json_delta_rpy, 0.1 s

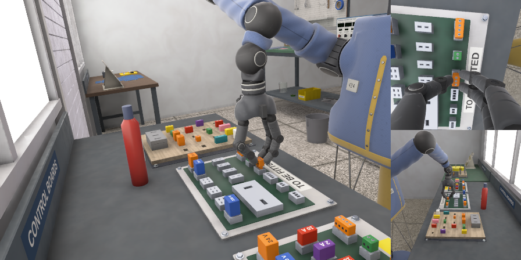R 606 131 996, -3 0 -100, -100 -6 3, 10, tips 0 -17 176, 15 16 178, -15 16 178. Base. Camera 932 838 1330, -21 -93 -30, -96 25 -11

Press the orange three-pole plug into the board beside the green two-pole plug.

{"arm": {"grip": 0.00}}
